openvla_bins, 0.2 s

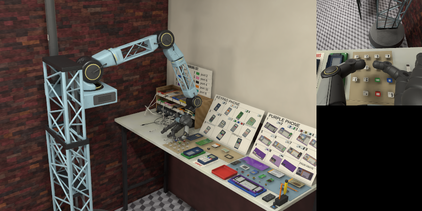R 117 220 2344, -43 89 -15, -58 -14 80, 17, tips 0 -21 158, 30 125 156, 0 19 160, -30 122 159. Camera 1063, 1 -94 -34

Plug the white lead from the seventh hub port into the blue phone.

131 139 126 128 128 128 29 128 128 128 128 128 128 128 128 128 128 128 128
